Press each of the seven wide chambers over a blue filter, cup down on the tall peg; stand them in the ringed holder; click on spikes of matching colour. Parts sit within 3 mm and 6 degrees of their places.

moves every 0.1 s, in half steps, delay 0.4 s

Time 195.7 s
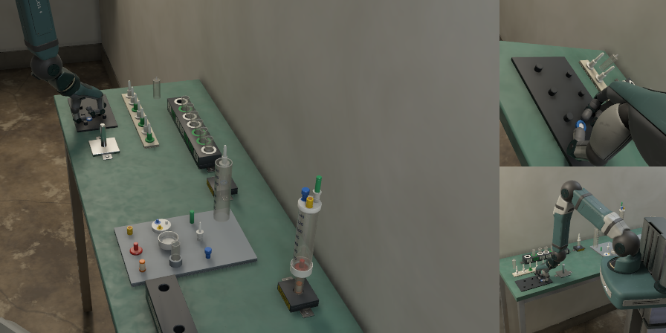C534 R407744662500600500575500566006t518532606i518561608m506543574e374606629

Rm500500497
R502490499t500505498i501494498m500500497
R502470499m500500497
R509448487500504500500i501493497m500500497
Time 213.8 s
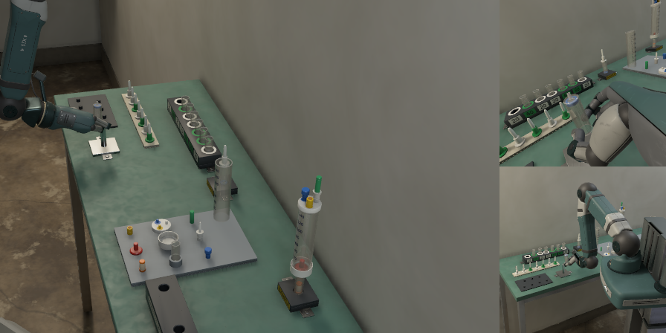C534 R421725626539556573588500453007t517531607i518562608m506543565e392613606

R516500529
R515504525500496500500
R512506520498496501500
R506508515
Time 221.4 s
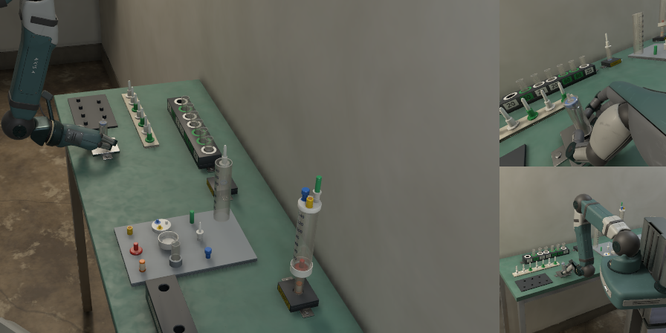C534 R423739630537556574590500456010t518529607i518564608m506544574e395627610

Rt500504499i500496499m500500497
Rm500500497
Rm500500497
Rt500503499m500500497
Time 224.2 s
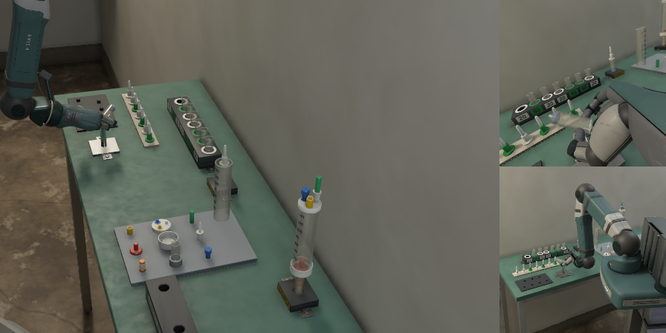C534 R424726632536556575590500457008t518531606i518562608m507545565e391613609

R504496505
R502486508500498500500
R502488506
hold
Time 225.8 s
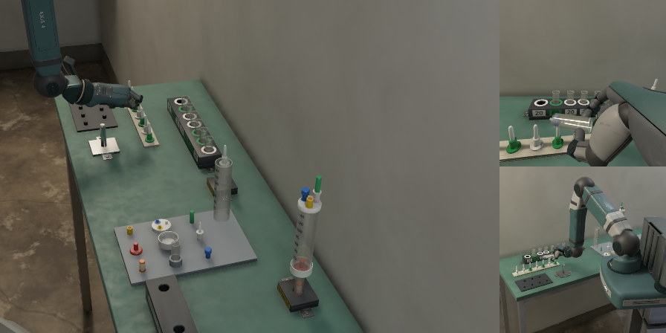C534 R438722647526578557596475490008t518531606i518562608m507545565e384604612

R544498552445456474500
R544500552444454472500
R544502552444454472500
R546504554446454471500
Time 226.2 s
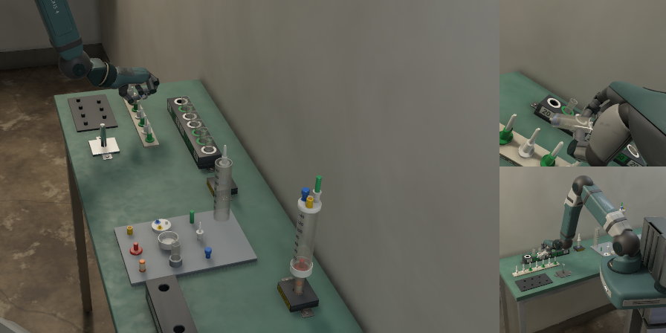C534 R447721657528592528587464532008t518531606i518562608m507545565e382602614

R549506557449454473500
R550510559449456473500
R545512552458462476500
R536512542470472483500
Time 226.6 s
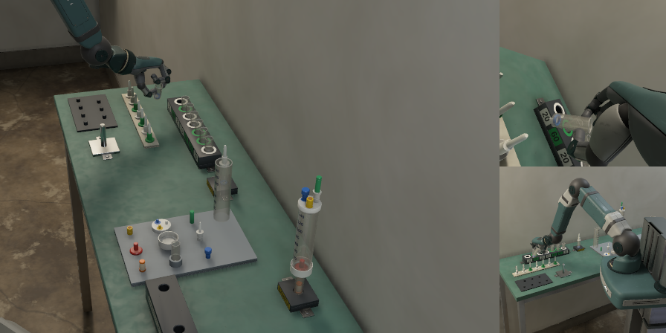C534 R457721667541591502563470571008t518531606i518562608m507545565e381605619

R522506525485484490500
hold
R501500502
hold
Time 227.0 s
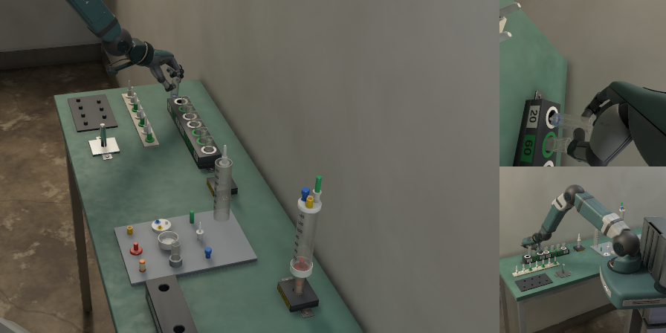C534 R468722677559580487533490594008t518531606i518562608m507545565e383614624

R500504500
R500510500501498496500
R498514501500498494500
R498518501501498496500
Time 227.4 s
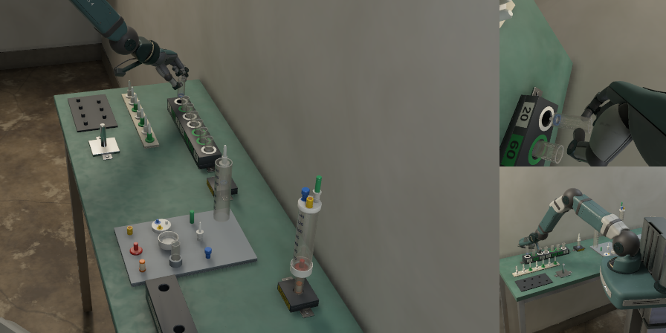C534 R471722680564576486526496596008t518531606i518562608m507545565e384617625

R500520500
R502524499
R502524499
R500530500
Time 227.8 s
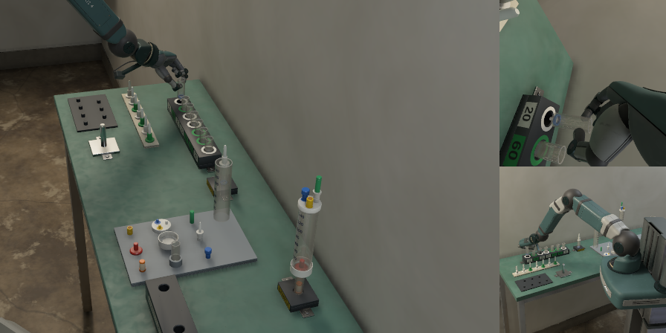C534 R471723680566574487525495597008t518531606i518562608m507545565e384618625

R500532500
R500522500
hold
hold
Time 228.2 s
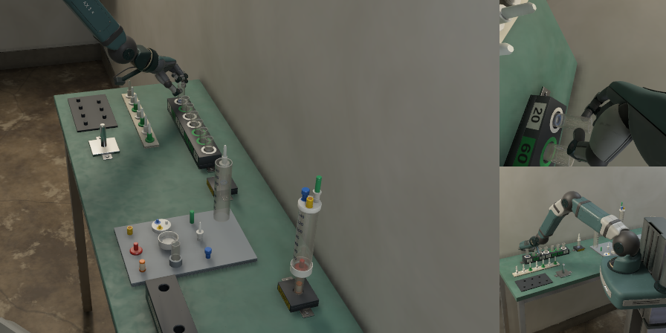C534 R471728680566574487525494597008t518531606i518562608m507545565e385621626

hold
hold
Rt500501500i500497499
Rt501500500i500499500
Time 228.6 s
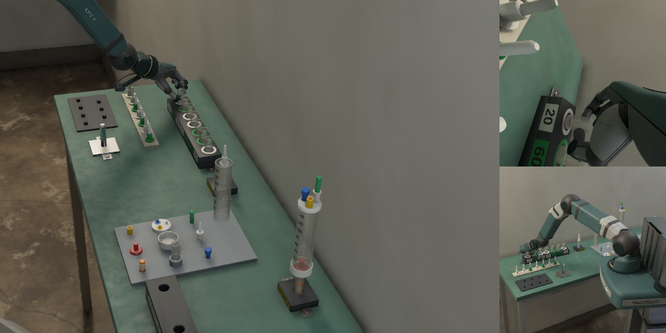C534 R471732680566574487525494597008t518531606i518562608m507545565e386624626

Rt500498500i500502500
Rt499496500i500504500
Rt499495500i500505499
hold
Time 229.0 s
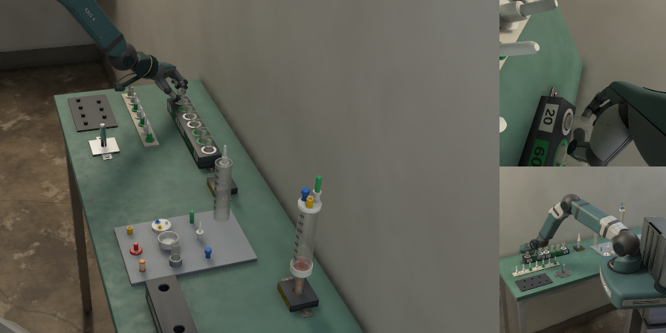C534 R471732680566574487525494597008t518531607i518562608m507545565e386624626

Rt500499500m500499504
Ri499501500m500500506
R501490502m500500506
R501470502m500500505
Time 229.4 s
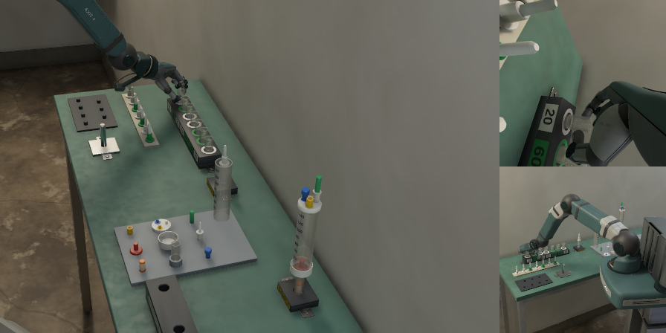C534 R471732680566574487525494597014t517527607i518566608m507545565e386624626

R495462504501500502500t500505499i500495500m500499504
R483470507504504507500
R463482515514512519500
R442490524524522535500t500502500i500498500
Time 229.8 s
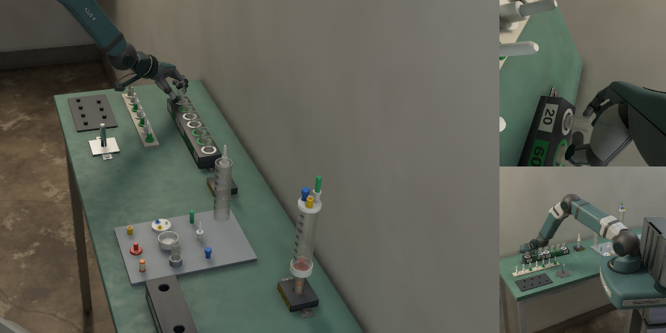C534 R471731680566574487525494597016t517526607i517568607m507544570e385624626

R429496530531530543500
R430502532532536549500t500500499i500497499m500500499
R432506531533540551500t500501500i500499500m499500500
R434508531531544552500t501503498i501495498m500500499
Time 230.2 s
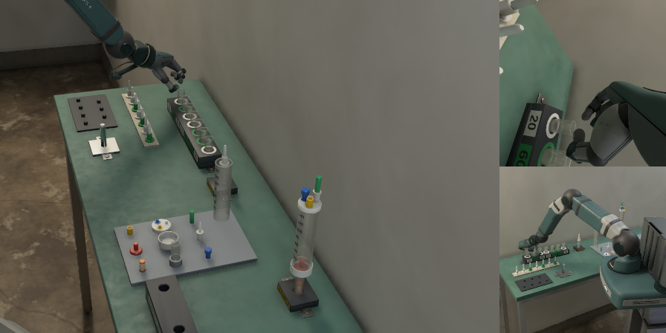C534 R467724682561578488529492595009t517530606i518564608m507543574e383617626

R429510530528544550500t500500501i500500501m500500501
R426516531526544549500i500501501
R431520529520540542500
R442520524515528531500
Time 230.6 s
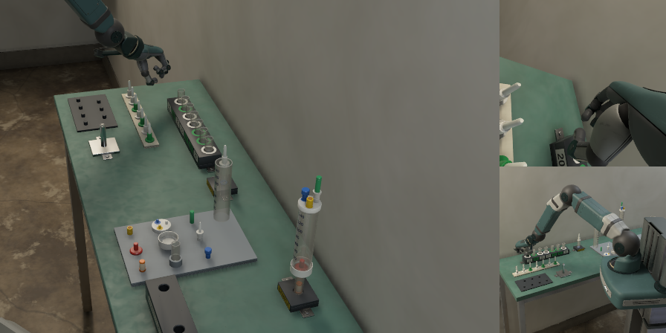C534 R453725688534594495551485584007t517531606i518562607m507543574e378611628

R461516517509516518500
R482508509
R497504503501502502500
hold
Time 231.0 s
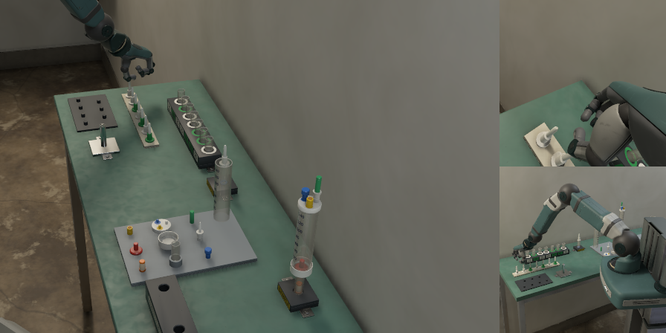C534 R435728695498599511581496558006t518532606i518562608m506543574e374609631

hold
R501512502
R500526500
R500536500
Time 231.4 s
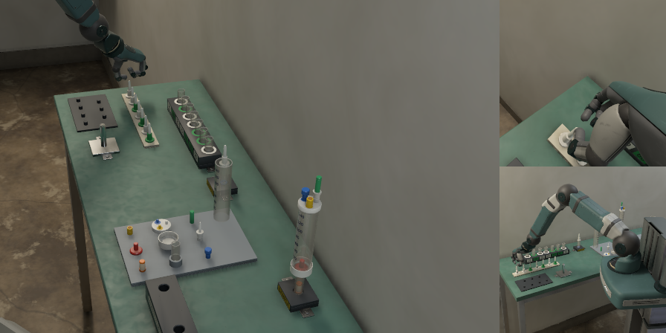C534 R430729697491598515585500552006t517531606i518562608m506543574e373609633

R501538502
R501532502
R500524500
R500512500
